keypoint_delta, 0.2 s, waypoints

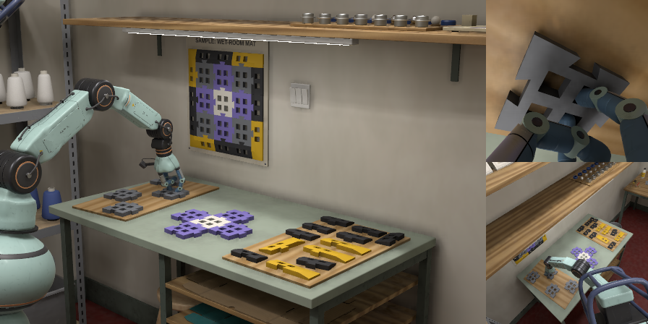R -270 724 2601, 14 98 16, 59 -21 78, 28, tips 0 28 102, 16 9 147, -16 10 147. Base. Camera 749, 0 23 97, 100 0 0

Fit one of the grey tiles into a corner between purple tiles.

R500500500505498507495501494t500499498i494497500m506496500 B500500500
